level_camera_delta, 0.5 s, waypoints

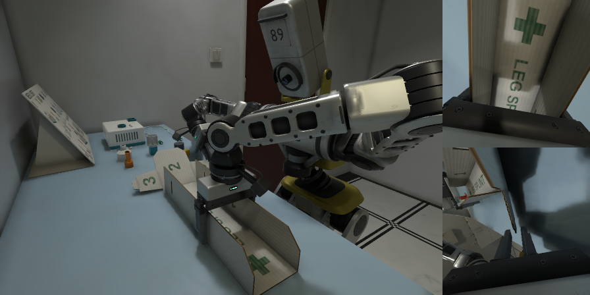R -27 310 740, 40 65 -65, -34 76 56, 20. L 10 330 426, -1 100 0, -86 0 -50, 102. Base. Camera 344, 0 33 94, 100 0 0

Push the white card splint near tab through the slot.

R499500498504505494480 L500516499500500500491
